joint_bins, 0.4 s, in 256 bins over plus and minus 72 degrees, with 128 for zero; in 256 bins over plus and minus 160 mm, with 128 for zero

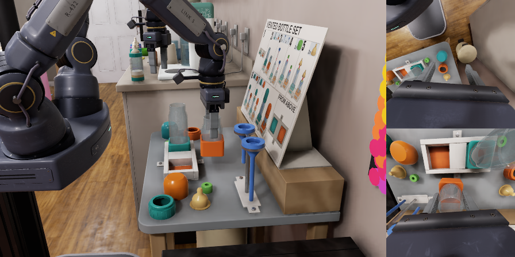R joints -28 49 -11 90 -15 51 25, 487 -48 110, -2 -3 -100, -11 99 -2, 56. L joints 40 0 45 122 -23 61 -4, 326 243 232, 0 0 -100, 34 94 0, 75. Torso joints 537. Base. Camera 440 -873 432, 0 93 -36, 100 -1 -3

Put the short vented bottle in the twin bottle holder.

123 113 126 154 123 123 128 107 128 128 128 128 128 128 128 174 128 128 128 128
